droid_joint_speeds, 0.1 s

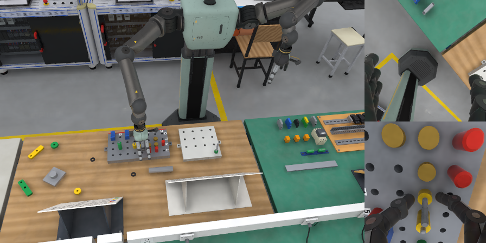R joints 84 48 -108 67 -67 5 103, 585 -427 48, 0 0 -100, 99 14 0, 30, tips 0 -25 145, 23 103 129, 0 23 147, -23 100 131. L joints 153 58 -134 127 -83 30 -76, 404 328 354, 0 0 -100, 72 -69 0, 126, tips 0 76 145, 23 -74 147, 0 -74 147, -23 -74 147. Torso joints 784. Base. Camera 1535 -375 1379, -63 11 -77, 13 99 4

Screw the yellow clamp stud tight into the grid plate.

[0.00, 0.01, 0.00, 0.01, 0.00, 0.00, 0.00, 0.84, 0.000, 0.030, 0.000, 0.000, 0.000, 0.000, 0.000, -0.040, 0.000, 0.000, 0.000, 0.000, 0.00, 0.00, 0.00, 0.01, 0.00, 0.00, 0.00, 0.00, 0.000, 0.000, 0.000, 0.000, 0.000, 0.000, 0.000, 0.000, 0.000, 0.000, 0.000, 0.000, 0.000, 0.000, 0.000, 0.00]
